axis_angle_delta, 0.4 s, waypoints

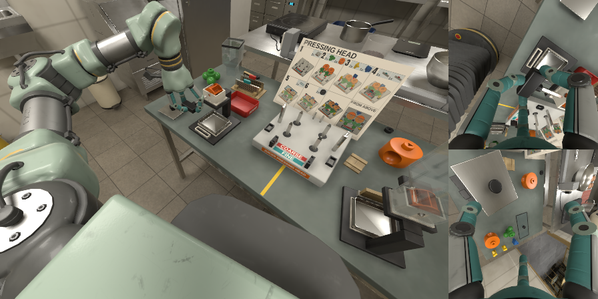R 402 -370 454, 54 -13 -83, 51 -74 44, 142, tips 0 -82 147, 71 41 147, -71 41 147. L 455 363 189, 8 -3 -100, 70 71 3, 40, tips 0 39 146, 3 -2 144, -35 -21 146. Base. Head 27 52. Camera 91 34 562, 55 28 -79, 45 -89 0

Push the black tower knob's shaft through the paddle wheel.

right position: 0.1 0.0 0.0; middle: 0.0 0.0 0.0
left position: 0.8 0.2 -1.0; rotation: 0.02 -0.09 1.00 0.7; gripper: 2.5; thumb: 0.0 -2.7 -0.9; index: -2.2 1.2 -1.7; middle: 3.1 2.3 -1.6
base: 0.0 0.0 0.0
head: -0.1 0.0
